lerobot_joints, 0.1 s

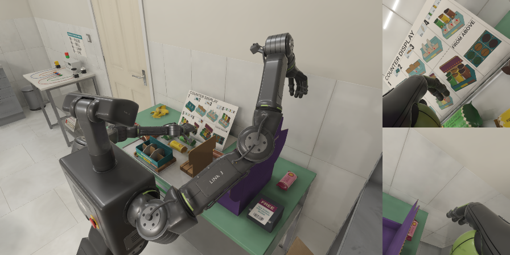R joints 121 23 -66 43 -116 102 -155, 601 -260 1381, 0 0 -100, 98 -19 0, 96, tips 15 -12 123, 21 106 124, 4 106 125, -13 107 122, -28 104 102. L joints 62 41 -74 78 14 -52 57, 680 301 909, 34 27 -90, -94 0 -35, 66, tips 15 -6 124, 24 -88 125, 6 -88 125, -10 -40 66, -21 -39 59. Torso joints 451. Base. Camera -154 -540 1732, 60 60 -54, 69 -72 -2
{"right_j1.pos": 121.2, "right_j2.pos": 22.5, "right_j3.pos": -66.4, "right_j4.pos": 42.9, "right_j5.pos": -115.9, "right_j6.pos": 102.3, "right_j7.pos": -155.0, "right_grip.pos": 100, "right_thumb_x.pos": 15.0, "right_thumb_y.pos": -12.0, "right_thumb_z.pos": 123.1, "right_index_x.pos": 21.1, "right_index_y.pos": 105.6, "right_index_z.pos": 124.2, "right_middle_x.pos": 3.9, "right_middle_y.pos": 106.3, "right_middle_z.pos": 125.3, "right_ring_x.pos": -12.5, "right_ring_y.pos": 106.7, "right_ring_z.pos": 121.6, "right_little_x.pos": -28.2, "right_little_y.pos": 104.4, "right_little_z.pos": 102.2, "left_j1.pos": 61.9, "left_j2.pos": 41.2, "left_j3.pos": -73.7, "left_j4.pos": 78.1, "left_j5.pos": 13.7, "left_j6.pos": -52.2, "left_j7.pos": 56.6, "left_grip.pos": 69, "left_thumb_x.pos": 14.7, "left_thumb_y.pos": -6.3, "left_thumb_z.pos": 124.3, "left_index_x.pos": 23.8, "left_index_y.pos": -87.7, "left_index_z.pos": 125.3, "left_middle_x.pos": 6.5, "left_middle_y.pos": -87.6, "left_middle_z.pos": 125.2, "left_ring_x.pos": -9.9, "left_ring_y.pos": -40.0, "left_ring_z.pos": 65.8, "left_little_x.pos": -21.5, "left_little_y.pos": -39.2, "left_little_z.pos": 59.4, "t1.pos": 451.3, "forward.pos": 0.0, "left.pos": 0.0, "turn_left.pos": 0.0}

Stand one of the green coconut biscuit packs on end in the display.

{"right_j1.pos": 121.0, "right_j2.pos": 22.7, "right_j3.pos": -66.4, "right_j4.pos": 43.3, "right_j5.pos": -115.9, "right_j6.pos": 102.4, "right_j7.pos": -154.8, "right_grip.pos": 100, "right_thumb_x.pos": 14.9, "right_thumb_y.pos": -12.0, "right_thumb_z.pos": 123.1, "right_index_x.pos": 21.1, "right_index_y.pos": 105.6, "right_index_z.pos": 124.2, "right_middle_x.pos": 3.9, "right_middle_y.pos": 106.3, "right_middle_z.pos": 125.3, "right_ring_x.pos": -12.6, "right_ring_y.pos": 106.7, "right_ring_z.pos": 121.6, "right_little_x.pos": -28.2, "right_little_y.pos": 104.3, "right_little_z.pos": 102.2, "left_j1.pos": 56.8, "left_j2.pos": 39.7, "left_j3.pos": -65.1, "left_j4.pos": 78.1, "left_j5.pos": 11.7, "left_j6.pos": -53.1, "left_j7.pos": 51.3, "left_grip.pos": 69, "left_thumb_x.pos": 14.5, "left_thumb_y.pos": -6.5, "left_thumb_z.pos": 124.3, "left_index_x.pos": 23.7, "left_index_y.pos": -87.6, "left_index_z.pos": 125.3, "left_middle_x.pos": 6.4, "left_middle_y.pos": -88.4, "left_middle_z.pos": 125.2, "left_ring_x.pos": -9.9, "left_ring_y.pos": -40.0, "left_ring_z.pos": 64.9, "left_little_x.pos": -21.2, "left_little_y.pos": -39.2, "left_little_z.pos": 59.5, "t1.pos": 452.2, "forward.pos": 0.0, "left.pos": -0.1, "turn_left.pos": 0.0}
